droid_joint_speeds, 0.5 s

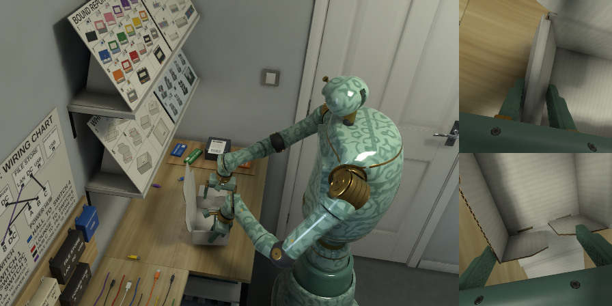R joints 47 13 -54 81 71 -112 -10, 509 -85 76, 14 1 -99, 99 7 14, 108. L joints 38 20 -55 90 48 -98 88, 509 117 50, 39 3 -92, 11 -99 1, 31. Torso joints 368. Base. Camera 359 1272 1375, 7 -79 -61, -99 -12 5

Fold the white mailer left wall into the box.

[0.00, 0.00, 0.00, -0.01, 0.00, 0.00, 0.00, 0.10, -0.01, -0.02, -0.06, -0.08, -0.15, 0.13, -0.04, 0.72, 0.001, 0.000, 0.000, 0.000]
